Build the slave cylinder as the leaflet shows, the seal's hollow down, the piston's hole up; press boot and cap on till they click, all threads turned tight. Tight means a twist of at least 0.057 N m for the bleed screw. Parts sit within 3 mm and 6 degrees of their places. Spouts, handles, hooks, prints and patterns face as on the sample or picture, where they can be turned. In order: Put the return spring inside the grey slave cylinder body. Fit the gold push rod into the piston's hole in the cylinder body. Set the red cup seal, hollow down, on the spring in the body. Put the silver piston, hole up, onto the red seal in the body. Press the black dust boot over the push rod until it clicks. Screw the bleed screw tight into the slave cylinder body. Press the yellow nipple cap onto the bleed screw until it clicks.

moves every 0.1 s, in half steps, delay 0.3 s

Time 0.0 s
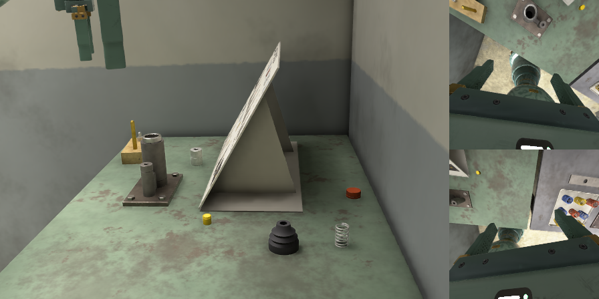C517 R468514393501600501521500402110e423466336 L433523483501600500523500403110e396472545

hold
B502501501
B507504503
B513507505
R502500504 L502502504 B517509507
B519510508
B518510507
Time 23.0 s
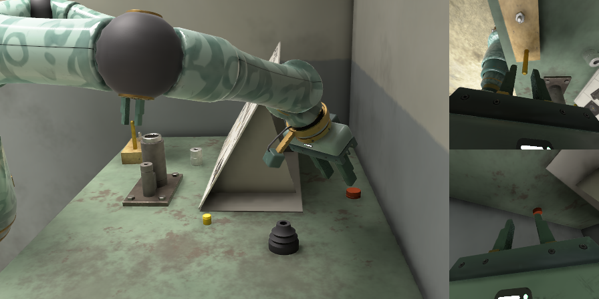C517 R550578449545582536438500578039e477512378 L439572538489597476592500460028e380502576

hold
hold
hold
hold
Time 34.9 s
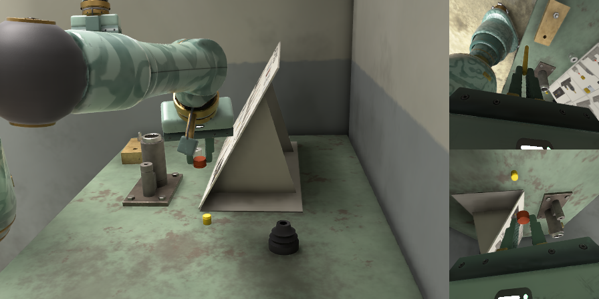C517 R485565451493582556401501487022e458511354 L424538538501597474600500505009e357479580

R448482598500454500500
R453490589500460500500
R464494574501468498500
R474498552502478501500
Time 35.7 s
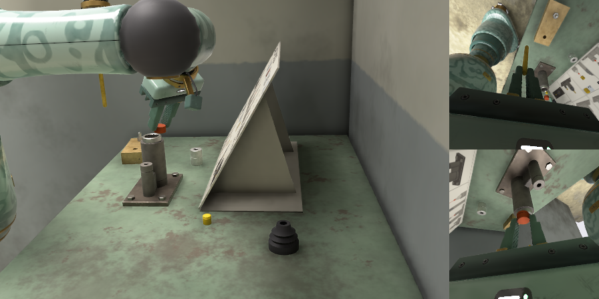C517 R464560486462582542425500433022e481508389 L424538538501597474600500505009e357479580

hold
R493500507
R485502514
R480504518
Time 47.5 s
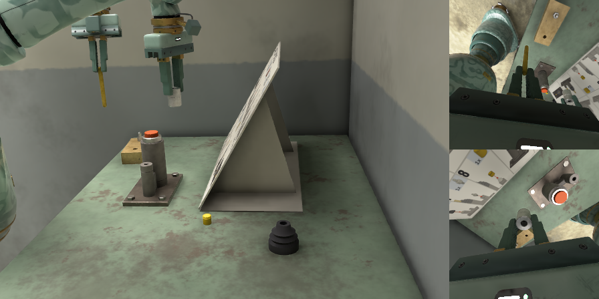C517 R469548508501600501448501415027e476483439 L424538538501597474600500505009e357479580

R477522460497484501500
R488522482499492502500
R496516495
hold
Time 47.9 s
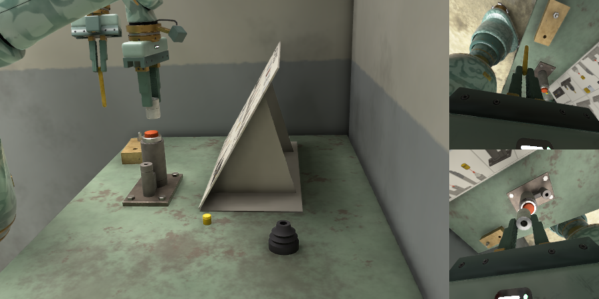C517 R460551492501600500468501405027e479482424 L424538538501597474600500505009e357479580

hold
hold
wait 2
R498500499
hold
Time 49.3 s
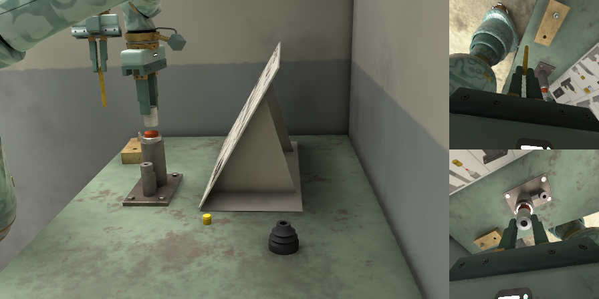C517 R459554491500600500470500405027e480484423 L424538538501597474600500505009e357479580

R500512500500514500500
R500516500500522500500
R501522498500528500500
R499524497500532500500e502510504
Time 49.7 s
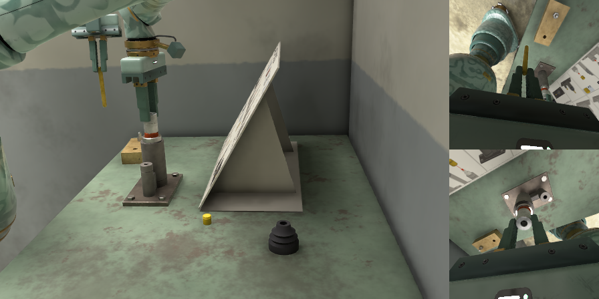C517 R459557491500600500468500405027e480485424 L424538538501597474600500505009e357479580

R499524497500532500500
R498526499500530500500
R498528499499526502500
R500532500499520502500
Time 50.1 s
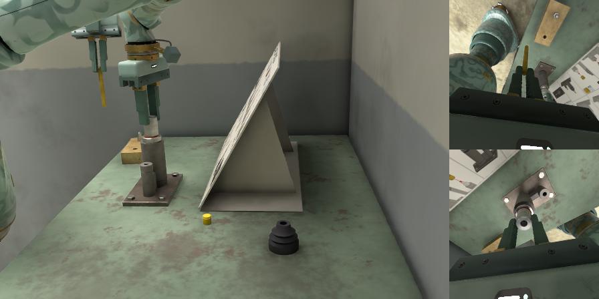C517 R459559491500600500451500413027e481487424 L423538538501597474600500505009e357479580

R500534500499512502500
R498532499500506500500
R499528497
hold
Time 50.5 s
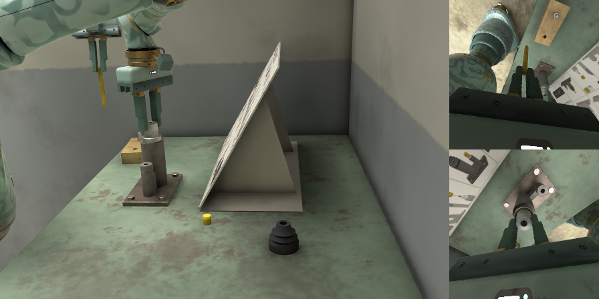C517 R459563491500600500436500423027e481489425 L423538538501597474600500505009e357479580

hold
hold
R500506500
R500502500499500502517
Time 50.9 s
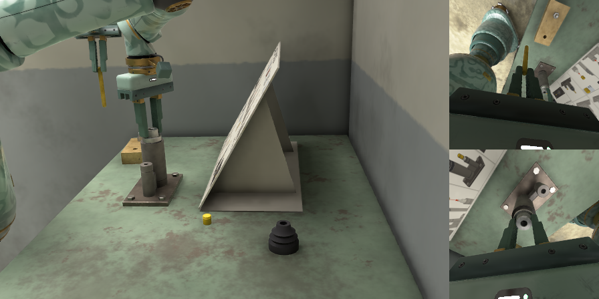C517 R459566491501600500434501425027e482491425 L423538538501597474600500505009e357479580

R500500500
hold
R498498499
R498496499 L498498499
R498488499 L500492500
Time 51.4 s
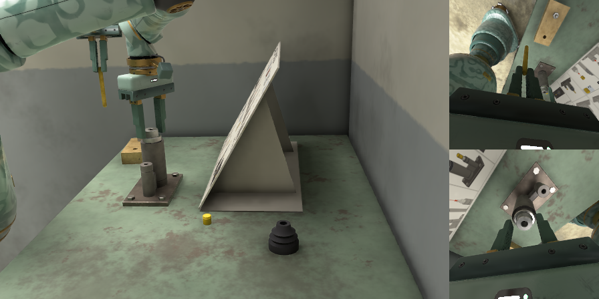C517 R459566491500600500434500425044e482491426 L424538538501597474600500505009e357479580

R502478497 L501484498
R514470480500496500500 L502468494
R527468458500494500500 L507458486
R543476430500492500500 L521456469
R553488412500490500500 L537464450
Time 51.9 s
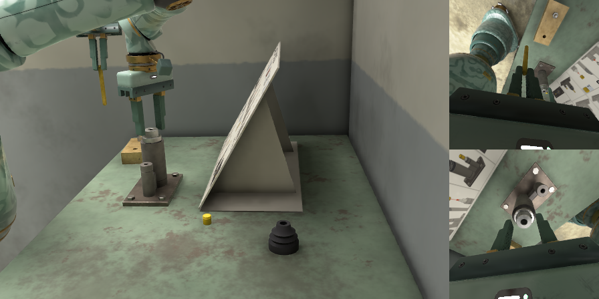C517 R459564491500600500434500425044e481489425 L424536538501597474600500505009e356478580

R557498403500492500500 L548478436
R556502400500494500500 L552492427
R555504402 L552500427
R557508403497496501500 L552500427
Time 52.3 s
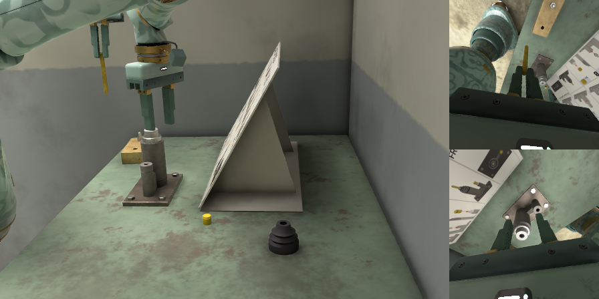C517 R467559478500600500438500421044e482487409 L428528532501597474600500505009e361473575

R558510404497496501500 L552500427
R562512406498496499500 L554500425
R568516411498496499500 L554500425
R572518416498496499500e474546439 L552500427
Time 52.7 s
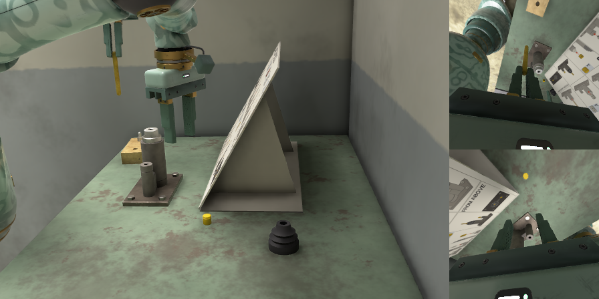C517 R479560458500600501441500419044e478491386 L439527517501597474600500505009e376470566

R577520422498496499500 L552502431
R580522426498496499500 L548506436
R574518437 L537518450
R565516447498498499500 L524528465
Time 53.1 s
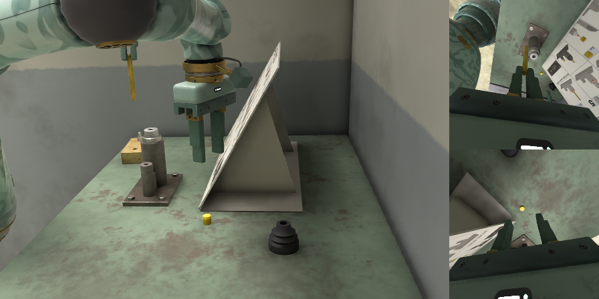C517 R493563439500600501444501417044e472499370 L451527501501597474600500505009e389470553

R545512463498498499500 L511528483
R527506478 L503518495
R512502489 L500508500
hold
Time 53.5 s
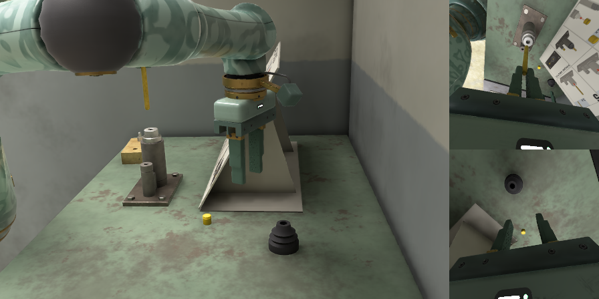C517 R509567425500600501446500416044e469503366 L459531490501597474600500505009e397474543

hold
R500498500
hold
hold
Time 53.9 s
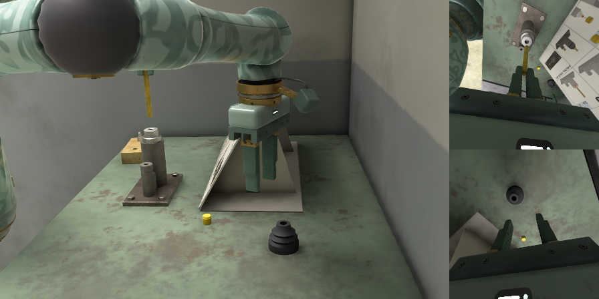C517 R512568422500600500446500416044e469503365 L460534490501597474600500505009e398475543

R499498502
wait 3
R500498500 L497506501
L497516501
L497520501
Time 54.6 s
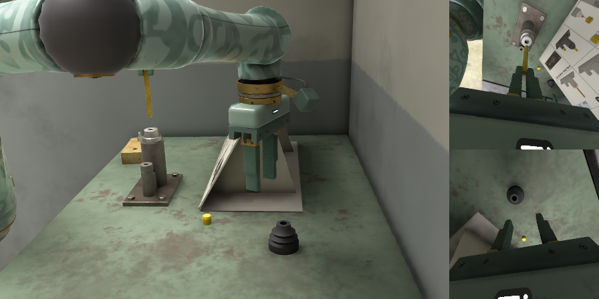C517 R512568423500600500446500416044e469503365 L460534490501597474600500505009e398475543

L497522501
L497522501
L497524501
L500526500
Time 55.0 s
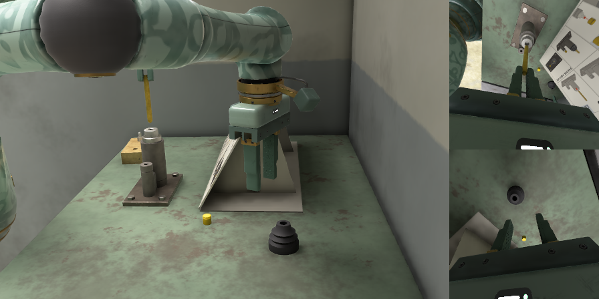C517 R513568423500600500446500416044e469503366 L459537490501597474600500505009e399476544

L498526499
L498526499
L498526499
L497528501
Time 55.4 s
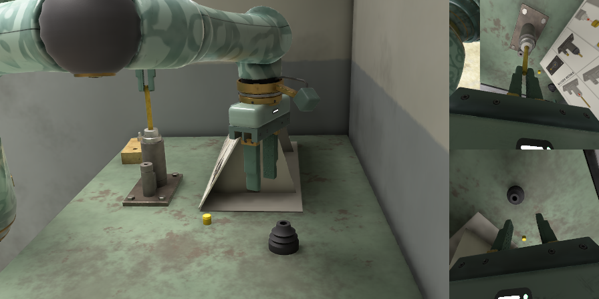C517 R513568423500600500446500416044e469503366 L459543490501597474600500505009e400479544

L497536501
L500540500
L500538500
L498534499
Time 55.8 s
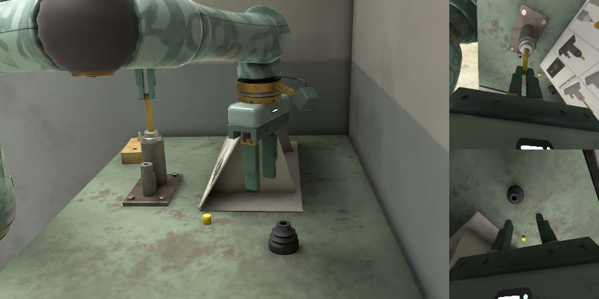C517 R512568422500600500446500416044e469503366 L459547490502596474600499505009e400481545

L497530501
L497524501
hold
hold
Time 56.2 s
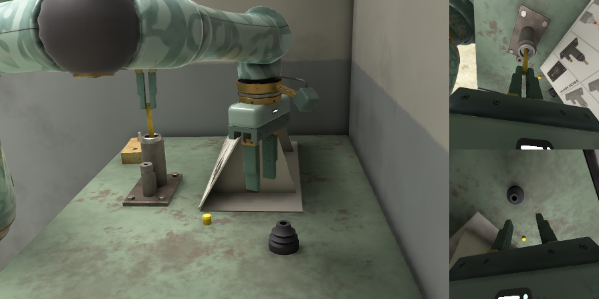C517 R512568422500600500446500416044e469503366 L459551490502596474600499505009e401484545

L498528499
L498534499
L497536501
hold
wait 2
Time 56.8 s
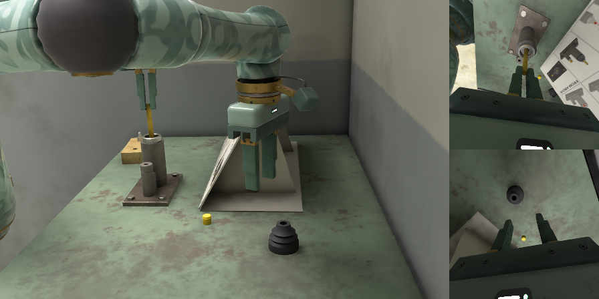C517 R512568422500600500446500416044e469503366 L459551490502596474600499505009e401484546

L498518499
L498504499
L498502499
L497502501502502501519
hold
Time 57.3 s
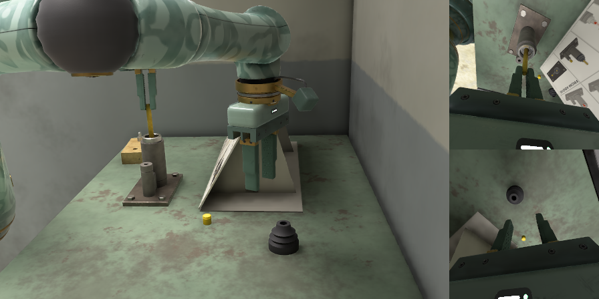C517 R512568422500600500446500416044e469503366 L459551490502596473600499505009e401484546

hold
hold
L500498500
R498498499 L498488499
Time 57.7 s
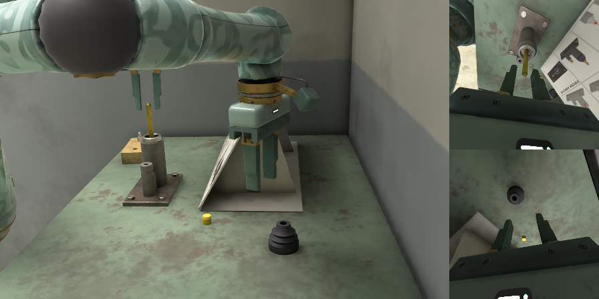C517 R512568423500600500446500416044e469503366 L459552490501597474600500504028e401484545

R500498500 L498476499
R503500499 L498454503
R507502500500500500518 L492440512e481464504
R510508500 L471446539e465460527
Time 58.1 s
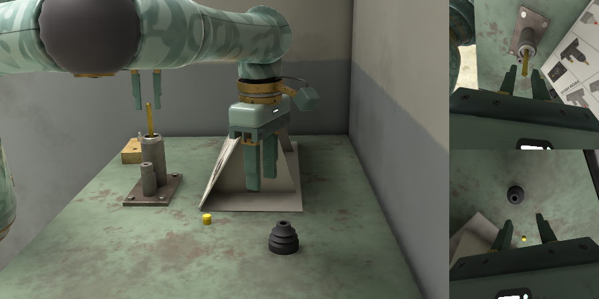C517 R513568422500600500446500416044e469503365 L459551490501597474600500504028e401484545

R512512501 L451466568
R513516502 L442486589
R516516501 L442500596
R520520499 L448506598
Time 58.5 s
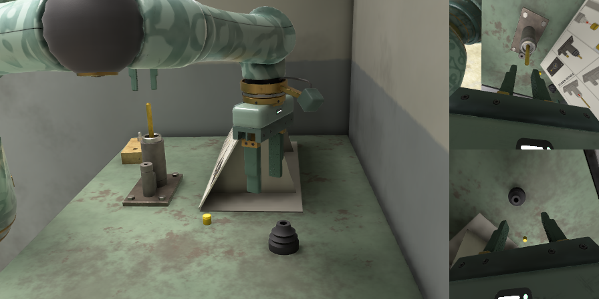C517 R514568422500600500446500416062e469503366 L457540493501597474600500504028e397477547

R521522497 L456508600
R517524500 L465508607
R510524500 L473508610
R504522501 L485508611
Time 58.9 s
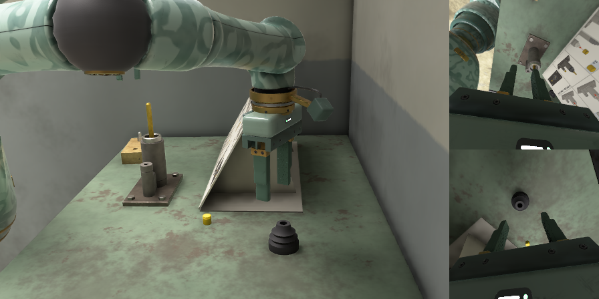C517 R518572423500600500446500416062e471504369 L445539512502597474600499504028e383476563

R503518499 L493508606
R501516498 L498508595
R498512499 L499510579
R498508499 L500512553
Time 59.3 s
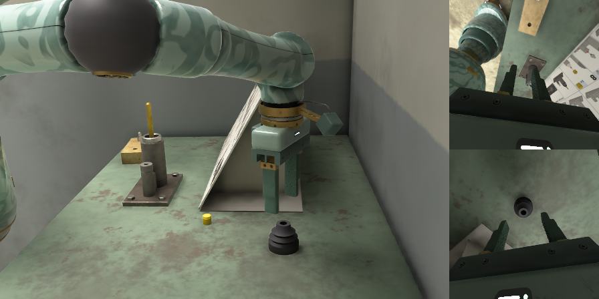C517 R520577423500600500446500416062e473505371 L440540535502596474600499504028e372480574

L500514529
L499510512
R500500500
hold
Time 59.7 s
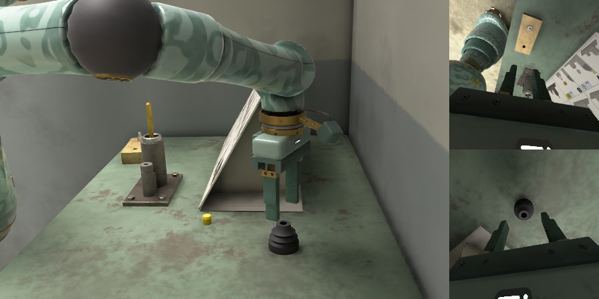C517 R521580423500600500446500416062e473505371 L440542552501596474600500504028e368484578

R500500500500498500500
hold
hold
R498498499
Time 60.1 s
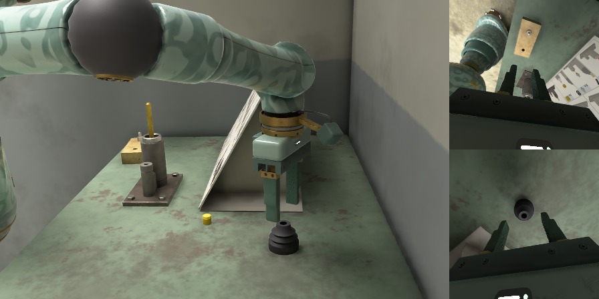C517 R521580423500600500446500416062e473505372 L440544553501597474600500504028e368485578

hold
R498504499
R498514499
R498528499
R500540500
R500546500
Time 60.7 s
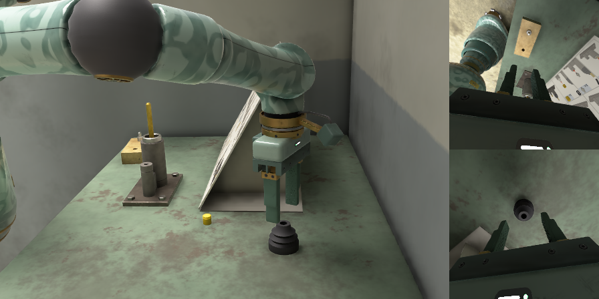C517 R521581422500600500447500415062e473505372 L440544553501597474600500504028e368485578

R498546499
R498538499
R498526499
R499514502
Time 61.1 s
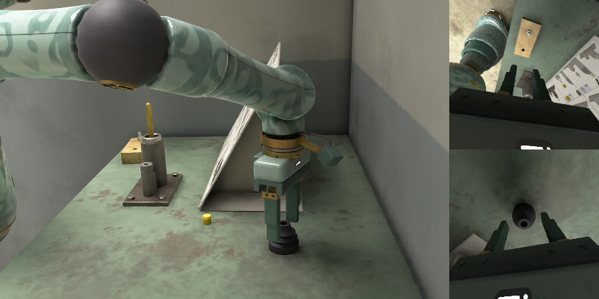C517 R521590422500600500447500415062e474508373 L440544553501597474600500504028e368485578

hold
hold
R498498499500500500476
hold
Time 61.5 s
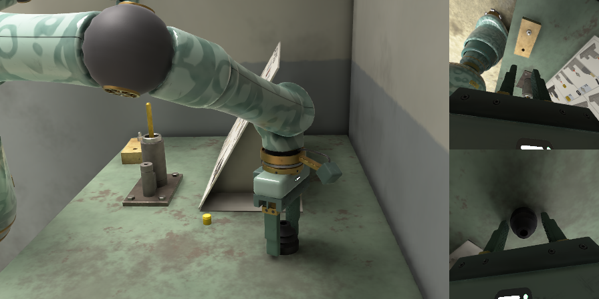C517 R521595422500600500447500415062e475510375 L440544553501597474600500504028e368485578

hold
hold
hold
hold
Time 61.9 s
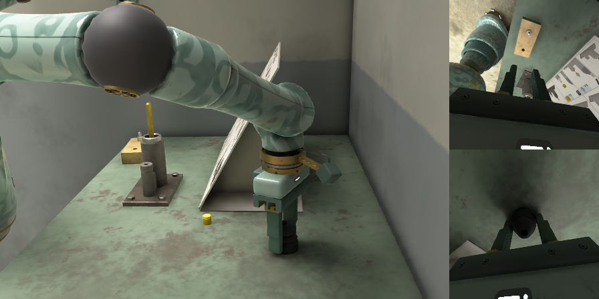C517 R521595422500600500447500415041e475510375 L440544553501597474600500504028e368485578

R500488500
R500474500
R500464500
R498476499
hold
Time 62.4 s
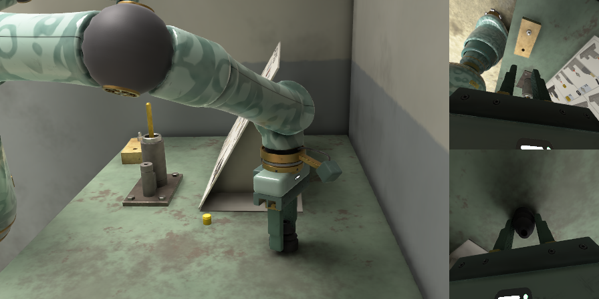C517 R521593422500600500447500415038e475510374 L440544553501597474600500504028e368485578

hold
R500488500500500500497
R498474499
R497452501
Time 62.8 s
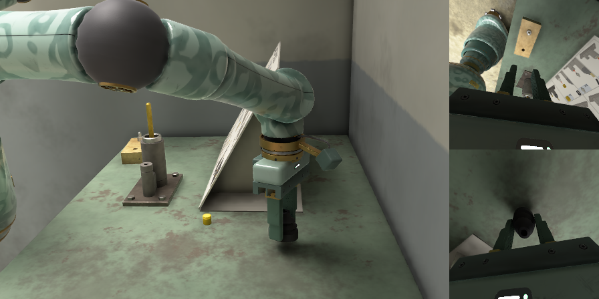C517 R521590422500600500447500415038e474508373 L440544553501597474600500504028e368485578

R497432501
R498410503500498500500
R497396505
R494390508500496500500
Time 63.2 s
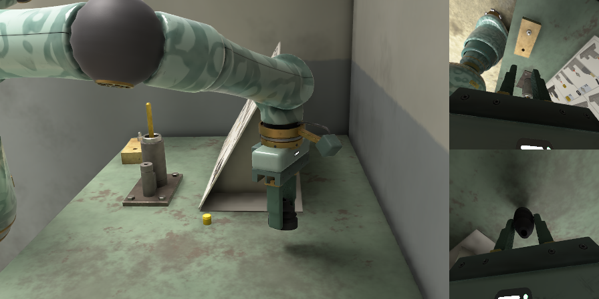C517 R520583422500600500447500415036e473507372 L440544553501597474600500504028e368485578

R490388510500492500500
R485390514499490502500
R480394523499486502500
R467408538499476502500e504458519
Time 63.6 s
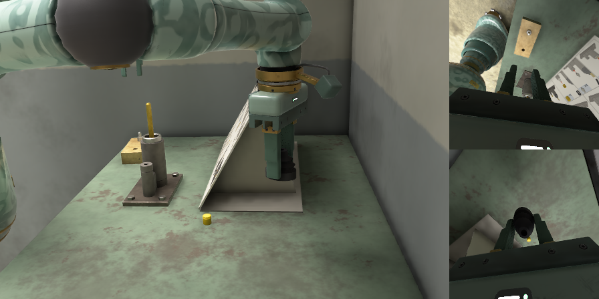C517 R519561424501600501449501414036e471502369 L440544553501597474600500504028e368485578

R454426553500466500500e503456521
R438458569500456500500
R430484578500448500500
R425498582499446502500
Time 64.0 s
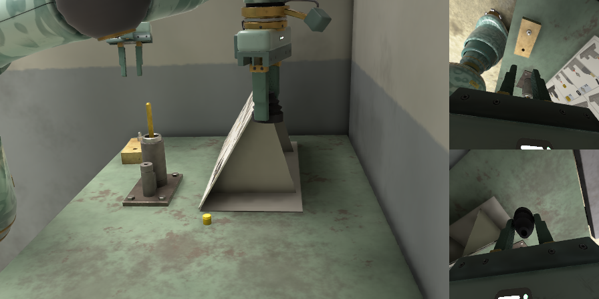C517 R514540430500600500462500408036e471495371 L440544553501597474600500504028e368485578

R425500582499446502500
R425500582502444501500
R425500585502444501500
R425500585502446501500
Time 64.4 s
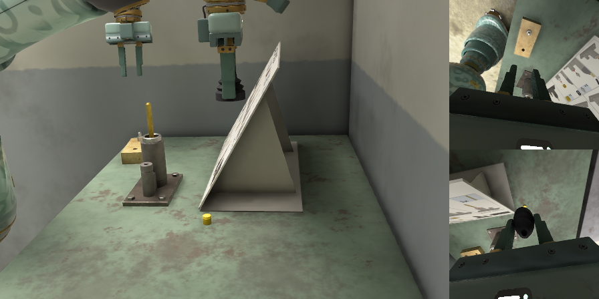C517 R499537446500600499498499400036e473489378 L440544553501597474600500504028e368485578

R425500585502446501500
R424500583502444501500
R424502583501444503500
R425502585502446501500
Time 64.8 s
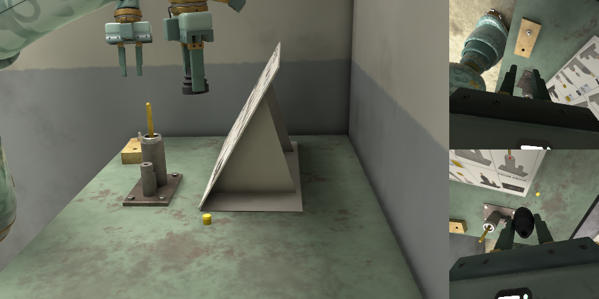C517 R484537463501600499537499407036e477484390 L440544553501597474600500504028e368485578

R428504581503448502500
R437514571502454501500
R450526555502464501500
R469528535502478501500
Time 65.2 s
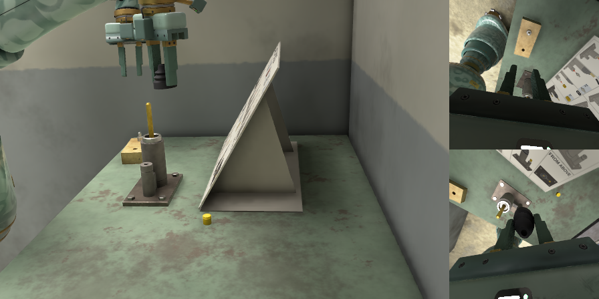C517 R468537481501600499570499429036e479481407 L440544553501597474600500504028e368485578

R487524515502490501500
R495514504
hold
hold
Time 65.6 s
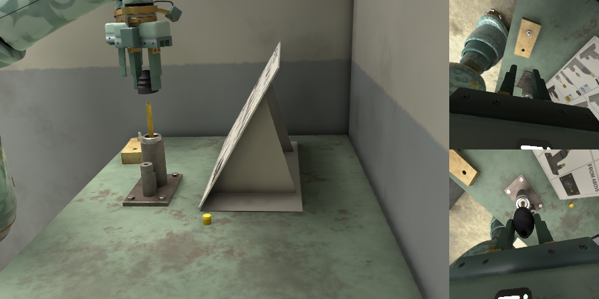C517 R459542491501600499584499446036e479481421 L440544553501597474600500504028e368485578

hold
R499510497
R498522496
R498534496
R498542499
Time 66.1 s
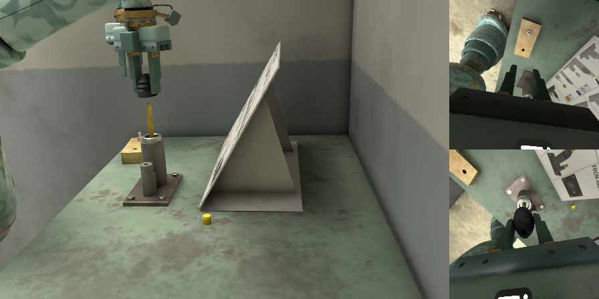C517 R459543491500600500585500447036e479482422 L440544553501597474600500504028e368485578

R498546499
R498546499
R498542499
R500540500
